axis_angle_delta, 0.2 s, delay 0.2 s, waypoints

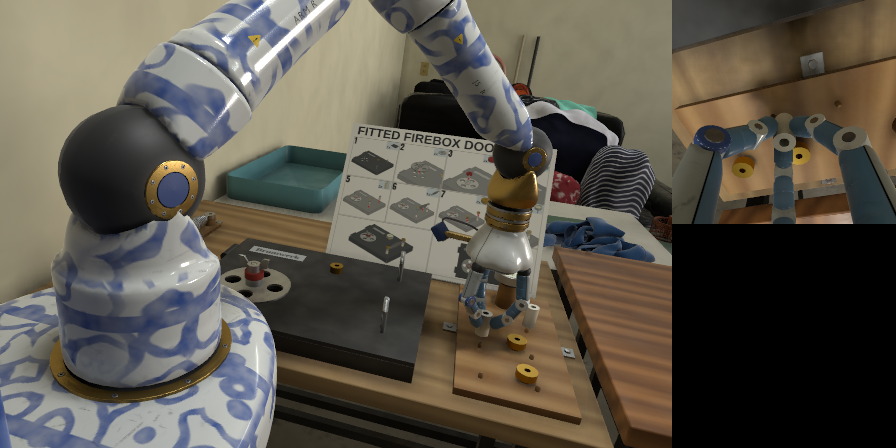R 403 -337 47, 0 0 -100, 73 -68 0, 14, tips 0 -15 146, 13 7 147, -14 8 146. Camera -272 -256 414, 91 22 -35, 27 -96 9

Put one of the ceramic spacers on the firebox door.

position: -0.8 1.7 7.6; rotation: -0.09 0.03 1.00 4.9; gripper: 0.0; thumb: 0.0 0.9 -0.4; index: -1.3 -0.8 -0.7; middle: 1.3 -0.7 -0.7
